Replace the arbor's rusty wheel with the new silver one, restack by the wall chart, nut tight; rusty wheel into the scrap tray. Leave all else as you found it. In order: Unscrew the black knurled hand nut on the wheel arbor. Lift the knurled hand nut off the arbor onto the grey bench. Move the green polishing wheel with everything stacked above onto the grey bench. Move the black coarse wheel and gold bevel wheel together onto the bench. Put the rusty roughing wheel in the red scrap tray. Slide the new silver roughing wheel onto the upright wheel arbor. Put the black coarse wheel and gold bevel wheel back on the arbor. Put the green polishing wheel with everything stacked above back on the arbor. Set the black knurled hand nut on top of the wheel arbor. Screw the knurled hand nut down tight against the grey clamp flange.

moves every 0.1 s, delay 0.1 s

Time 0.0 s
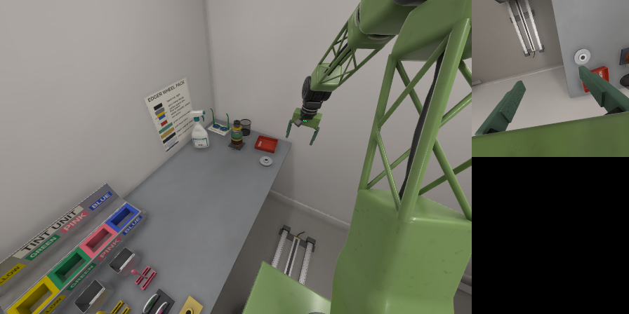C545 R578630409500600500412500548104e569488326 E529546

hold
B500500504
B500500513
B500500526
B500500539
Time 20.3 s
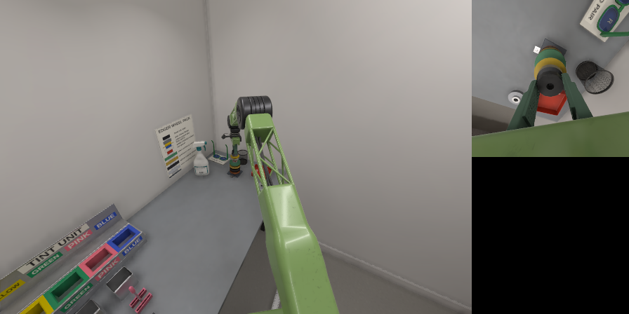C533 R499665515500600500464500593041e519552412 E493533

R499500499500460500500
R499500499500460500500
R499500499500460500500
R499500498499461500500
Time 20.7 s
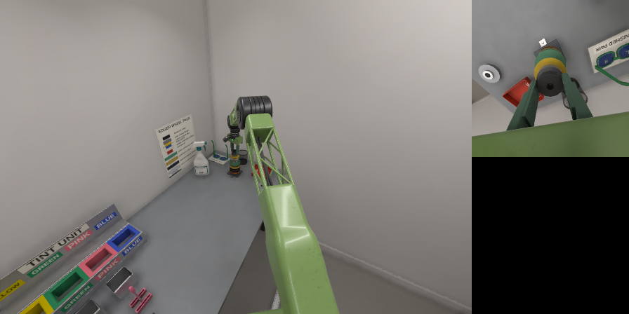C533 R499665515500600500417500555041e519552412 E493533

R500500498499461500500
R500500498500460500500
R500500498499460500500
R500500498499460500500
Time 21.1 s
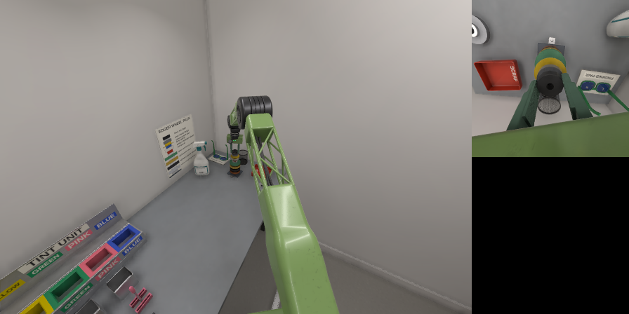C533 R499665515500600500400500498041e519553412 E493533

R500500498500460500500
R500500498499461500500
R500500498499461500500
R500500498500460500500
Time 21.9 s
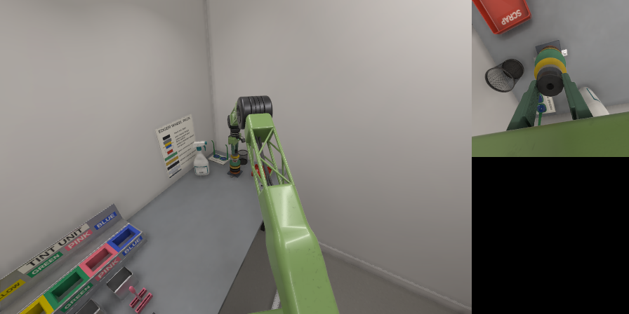C533 R499665515500600500468500405041e519552412 E493533

R501500499500461500500
R501500499500460499500
R501500499500460499500
R501500499500460500500
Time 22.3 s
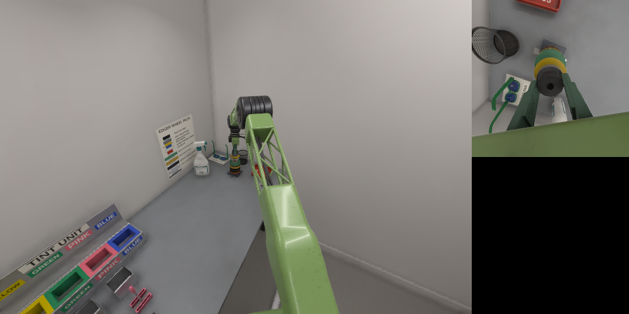C533 R499665515500600500527500404041e519552412 E493533

R501500499500460500500
R501500499500461499500
R501500500500461500500
R501500500500460500500
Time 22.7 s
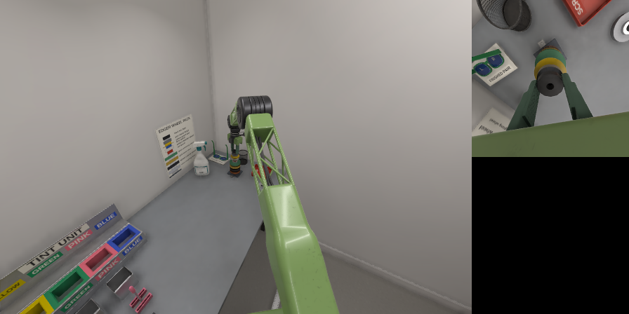C533 R499665515500600500577500436041e519552412 E493533

R501500500500460499500
R500500500500461500500
R500500500500466500500
R500500500500481500500
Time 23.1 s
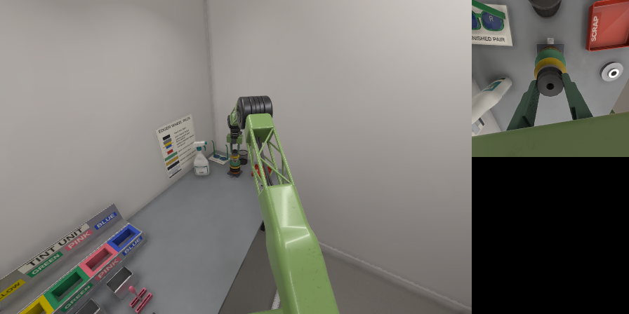C533 R499665515500600500600500491041e519552412 E493533

R500500500500494500500
hold
hold
R500500500500511500510
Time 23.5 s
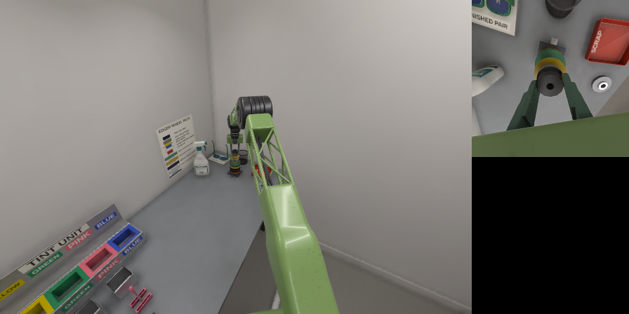C533 R499665515500600500600500502041e519552412 E493533

R500500500500523500500
R500500500500532500500
R500500500500538500500
R500500500500540500500
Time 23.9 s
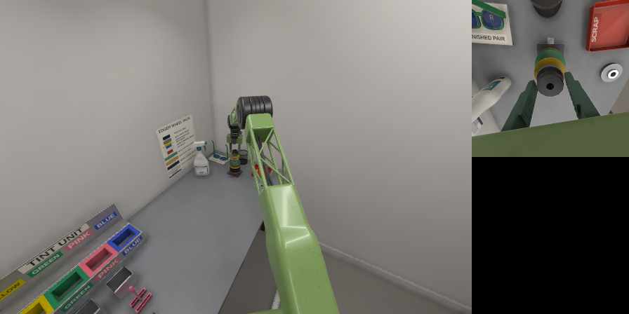C533 R499665515500600500593500464051e519552412 E493533

R500500500500540500500
R500500500500541500500
R500500500500541499500
R500500500500540499500
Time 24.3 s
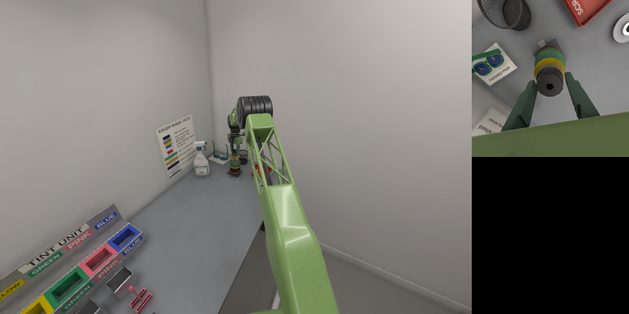C533 R499665515500600500555500416051e519552412 E493533

R500500500500540500500
R500500500500540500500
R500500500500540500500
R500501500500540500500
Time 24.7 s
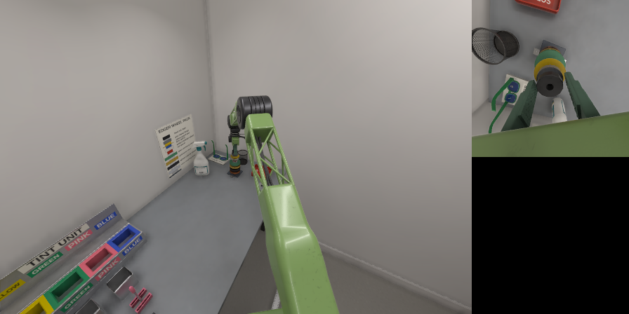C533 R499665515500600500497500400051e519552412 E493533

R500500500500541500500
R500500500500541500500
R500500500500540500500
R500500500500540500500
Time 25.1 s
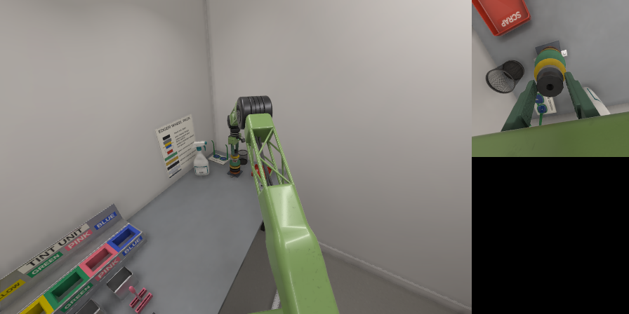C533 R499665515500600500439500421051e519552412 E493533

R500500500500540500500
R500500500500540500500
R500500500500541500500
R500500500500541500500
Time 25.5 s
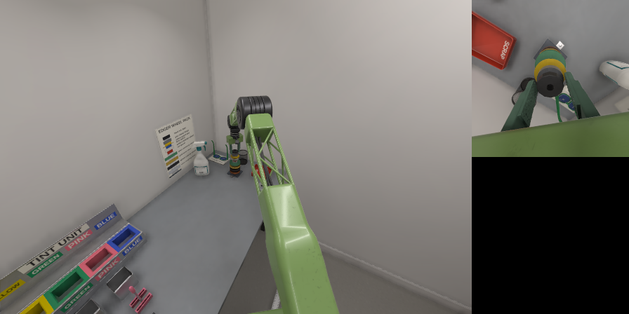C533 R499665515500600500404500471051e519552412 E493533

R500500500500540500500
R500500500500540500500
R500500500500540500500
R500500500500540500500
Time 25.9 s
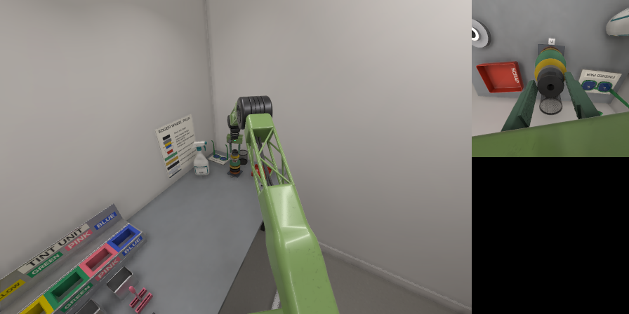C533 R499665515500600500403500524051e519553412 E493533

R500500500500540500500
R500500500500541500500
R500500500500541500500
R500500500500540500500
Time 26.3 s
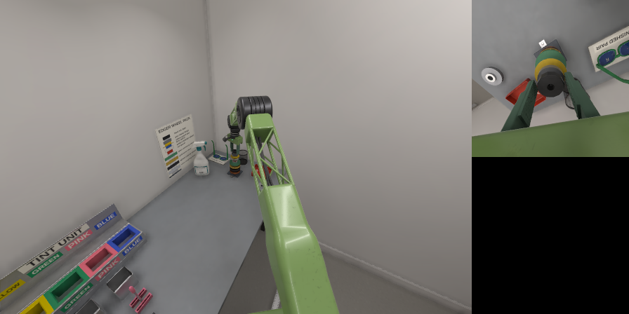C533 R499665515500600500441500581051e519552412 E493533

R500500500500540500500
R500500500500540500500
R500500500500540500500
R500500500500540500500
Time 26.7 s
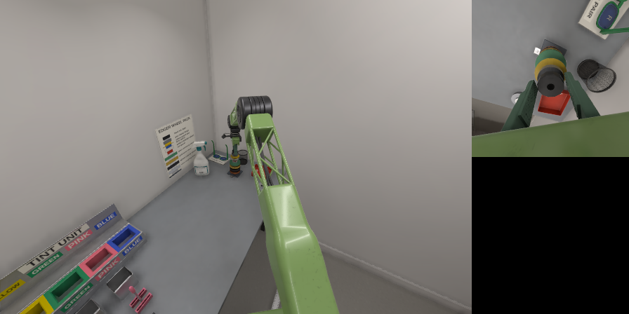C533 R499665515500600500499500600051e519552412 E493533

R500500500500541500500
R500500500500541499500
R500500500500540499500
R499500500500540500500
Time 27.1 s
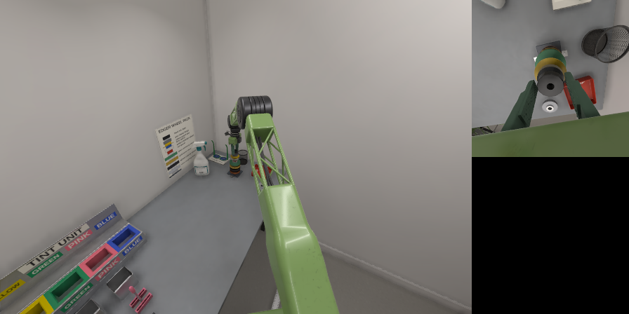C533 R499665515500600500557500582051e519552412 E493533

R500500500500540500500
R500500500500533500500
R500500500500522500460
R500500500500508500460
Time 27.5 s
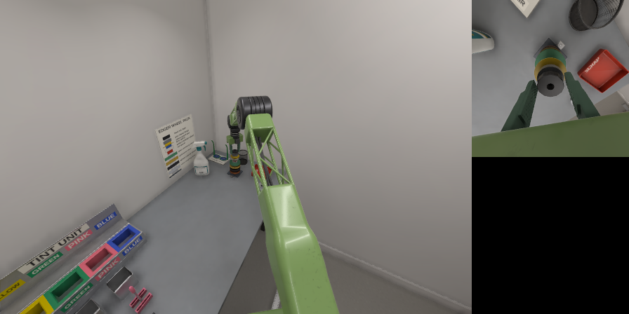C533 R499665515500600500591500541051e519553412 E493533

R500500500500495500460
R500500500500481500460
R500500500500469500490
R500500500500462500490
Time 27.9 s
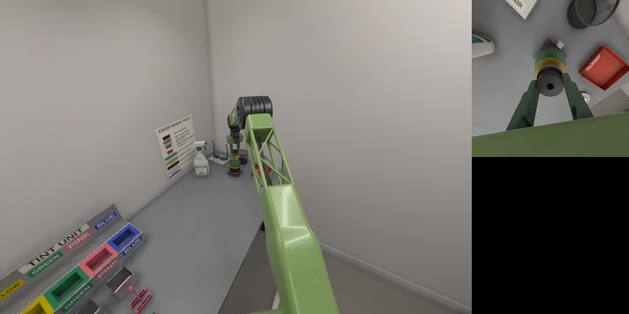C533 R499665515500600500584500555042e519553412 E493533

R500500500500460500490
R499500500500460500500
R499500500500460500500
R499500500500460500500
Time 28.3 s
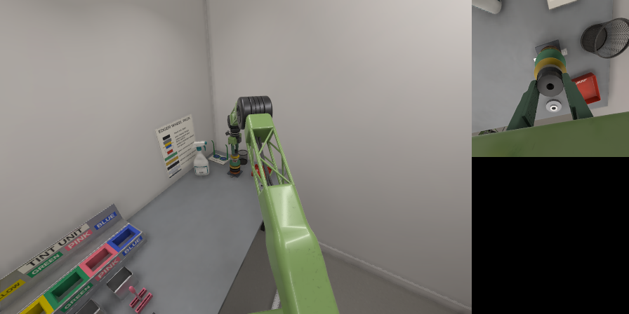C533 R499665515500600500538500593041e519553412 E493533

R500500499500461500500
R500500499500461500500
R499500499500460500500
R499500499500460500500
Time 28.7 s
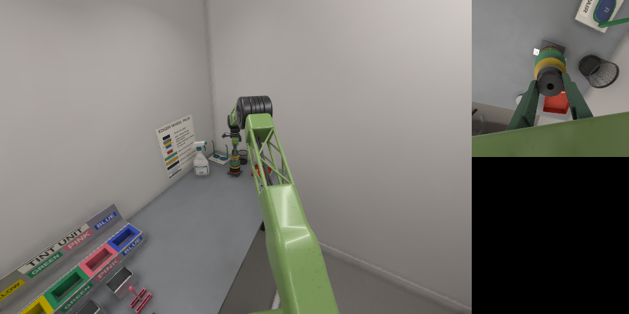C533 R499665515500600500478500598041e519552412 E493533

R499500499500460500500
R499500499500460500500
R499500499500460500500
R499500499500461500500
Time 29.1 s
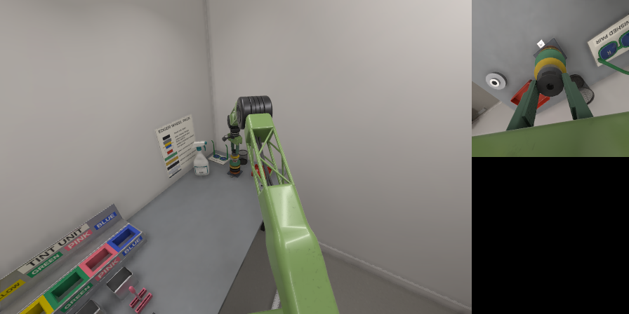C533 R499665515500600500426500567041e519552412 E493533

R500500499499461500500
R500500498499460500500
R500500498500460500500
R499500498499460500500
